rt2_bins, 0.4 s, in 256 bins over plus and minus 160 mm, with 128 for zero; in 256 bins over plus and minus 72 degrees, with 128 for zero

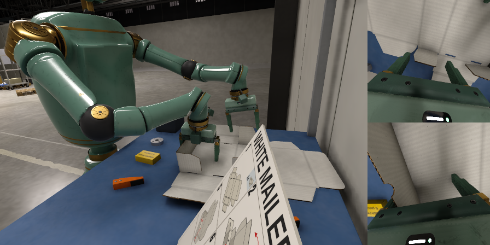R 475 -31 19, -5 16 -99, 100 1 -4, 110. L 613 124 75, 16 0 -99, -99 -3 -16, 90. Base. Camera 677 -672 377, -35 88 -33, 93 35 -6

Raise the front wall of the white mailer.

0 128 128 128 128 128 128 0 116 129 117 128 128 128 47 128 128 128
